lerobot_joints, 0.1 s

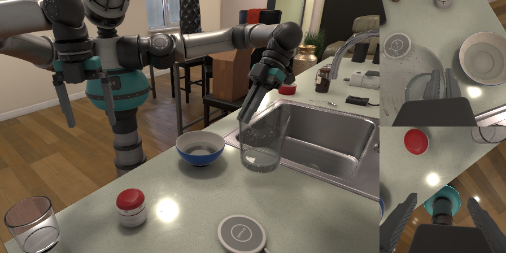R joints 112 12 -92 83 -69 95 -109, 400 33 212, 0 0 -100, 0 -100 0, 80. L joints 45 99 -40 93 129 -79 -65, 350 396 174, 30 -51 -81, -87 -50 -1, 9. Torso joints 263. Camera 909 235 437, -89 3 -45, 6 100 -4
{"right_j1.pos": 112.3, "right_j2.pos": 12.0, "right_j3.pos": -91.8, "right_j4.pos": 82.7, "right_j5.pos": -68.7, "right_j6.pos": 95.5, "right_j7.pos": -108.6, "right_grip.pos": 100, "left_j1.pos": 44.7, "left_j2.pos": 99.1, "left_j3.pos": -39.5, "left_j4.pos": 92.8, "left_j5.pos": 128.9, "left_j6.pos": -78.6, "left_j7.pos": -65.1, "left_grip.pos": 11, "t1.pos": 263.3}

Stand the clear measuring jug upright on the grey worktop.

{"right_j1.pos": 112.3, "right_j2.pos": 12.0, "right_j3.pos": -91.8, "right_j4.pos": 82.7, "right_j5.pos": -68.7, "right_j6.pos": 95.5, "right_j7.pos": -108.6, "right_grip.pos": 100, "left_j1.pos": 44.2, "left_j2.pos": 99.0, "left_j3.pos": -45.2, "left_j4.pos": 95.2, "left_j5.pos": 131.9, "left_j6.pos": -68.3, "left_j7.pos": -69.3, "left_grip.pos": 1, "t1.pos": 263.4}
